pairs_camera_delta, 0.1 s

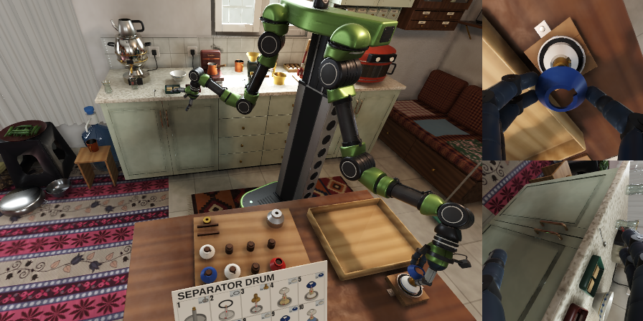R -402 -400 1628, -78 28 57, -54 -76 -37, 126, tips 0 -75 146, 12 74 147, -12 74 147. L 593 376 826, -6 77 64, -44 55 -71, 52, tips 0 34 145, 12 -35 146, -12 -35 147. Base. Camera 902, 6 -77 -64

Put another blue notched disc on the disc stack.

R: position x=+0 y=+0 z=+0 rotation rx=+0.0 ry=+0.1 rz=+0.0 index index_x=+0 index_y=+0 index_z=+0 middle middle_x=+0 middle_y=+0 middle_z=+0 | L: position x=+11 y=+3 z=-2 rotation rx=-0.2 ry=+0.2 rz=-0.3 grip=-15 thumb thumb_x=+0 thumb_y=-8 thumb_z=-1 index index_x=+0 index_y=+8 index_z=-1 middle middle_x=+0 middle_y=+7 middle_z=-1 | base forward=+0 left=+0 turn_left=+0.0
